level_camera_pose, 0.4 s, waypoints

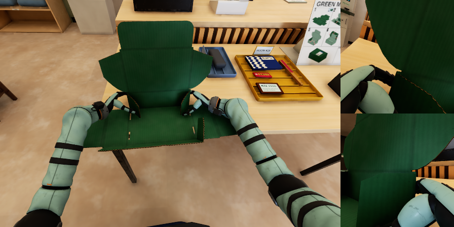R 63 480 420, -83 54 -10, -34 -36 87, 77, tips 28 -4 103, 17 86 105, 3 86 105. L -129 457 409, 91 38 17, 18 0 -98, 81, tips 13 12 102, 18 -88 105, 3 -90 105. Base. Head -8 39. Camera 1275, 2 79 61, 100 -3 0
R516620355417554490466464587077t500500500i500500500m500500500 L468614352591538517518500402081t500500500i500500500m500500500 B500500500 E500500

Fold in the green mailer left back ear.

R515622355417555492467462586062t471504499i501500500 L469615353591538517519500402081t501499500i500499500m501501501 E501500
